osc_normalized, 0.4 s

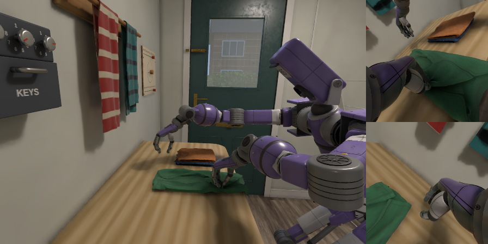R 757 -117 102, 5 10 -99, 98 21 7, 28, tips 15 26 125, 21 68 125, 4 68 125, -13 69 121. L 487 46 34, 3 -6 -100, -87 50 -5, 0, tips 13 -42 123, 16 -55 125, 4 -55 124, -13 -50 122. Base. Camera 615 787 449, 5 -98 -21, -100 -6 2

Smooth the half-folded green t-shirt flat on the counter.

[0.000, 0.000, 0.000, 0.000, 0.000, 0.000, 0.41, 0.000, 0.000, 0.000, 0.000, 0.000, 0.000, 0.000, 0.000, 0.000, 0.000, 0.000, 0.000, 0.011, -0.004, -0.001, 0.000, 0.000, 0.000, 1.00, -0.019, 0.191, 0.087, 0.005, -0.120, 0.049, -0.005, -0.056, 0.025, 0.000, -0.046, 0.000, 0.000, 0.000, 0.000]
